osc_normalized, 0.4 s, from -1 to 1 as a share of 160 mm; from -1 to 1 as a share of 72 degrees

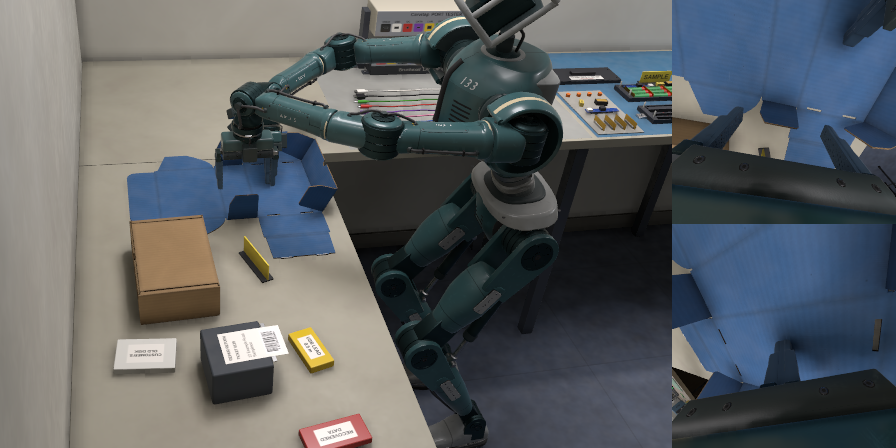R 536 -78 15, -1 45 -89, 6 -89 -45, 0. L 609 60 101, 0 0 -100, -100 -5 0, 108. Base. Camera 777 1595 1105, -20 -79 -58, -98 19 8

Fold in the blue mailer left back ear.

[0.000, 0.000, 0.000, 0.000, 0.000, 0.000, 1.00, -0.009, 0.034, -0.205, 0.000, 0.000, 0.000, -0.97, 0.000, 0.000, 0.000]
